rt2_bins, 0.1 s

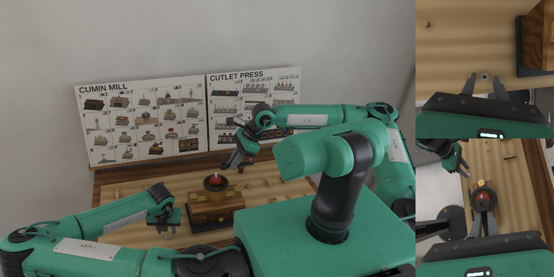R 544 13 240, 3 47 -88, 100 -5 0, 13. L 480 271 50, 24 -8 -97, -30 -95 0, 40. Camera -290 343 932, 80 -23 -55, -27 -96 0

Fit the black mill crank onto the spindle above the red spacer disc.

0 128 130 128 128 128 128 255 128 128 128 128 128 128 163
